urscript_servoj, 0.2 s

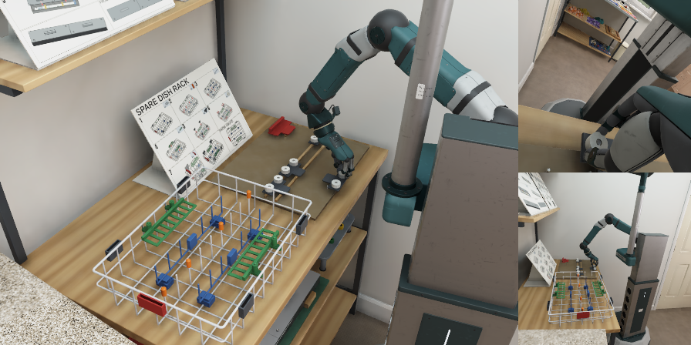R joints -63 58 90 70 -167, 262 354 51, 11 -9 -99, -60 -80 0, 9, tips 18 29 124, 18 63 125, 6 45 62. Torso joints 751. Base. Camera -1062 164 998, 77 27 -58, 33 -94 0
servoj([-1.1082, 1.0078, 1.5721, 1.2250, -2.9094])
rq_move(230)
set_thumb([0.018, 0.029, 0.124])
set_index([0.018, 0.063, 0.125])
set_middle([0.006, 0.045, 0.062])
set_torso([0.751])
set_base([0.000, 0.000, 0.0000])

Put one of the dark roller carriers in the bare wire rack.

servoj([-1.1056, 1.0144, 1.5715, 1.2153, -2.9487])
rq_move(255)
set_thumb([0.020, 0.056, 0.114])
set_index([0.020, 0.035, 0.113])
set_base([0.000, 0.000, 0.0004])
